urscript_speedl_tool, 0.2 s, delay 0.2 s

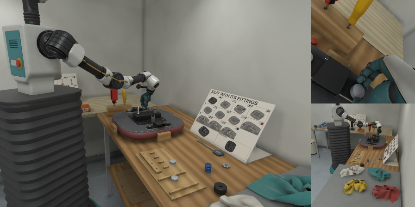R -72 400 1410, 0 100 0, -45 0 89, 26, tips 15 27 124, 24 68 125, 6 69 125, -10 43 56, -22 41 51. Base. Camera 473, 0 26 97, 100 -2 0

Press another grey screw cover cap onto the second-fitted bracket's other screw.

speedl(in_tool([-0.001, 0.003, -0.006, 0.00, 0.00, 0.00]), a=5)
rq_move(178)
set_thumb([0.001, -0.011, 0.001])
set_index([0.000, 0.005, 0.000])
set_middle([0.000, 0.000, 0.000])
set_ring([0.003, -0.012, 0.014])
set_little([-0.002, 0.000, 0.011])
set_base([0.000, 0.000, 0.00])
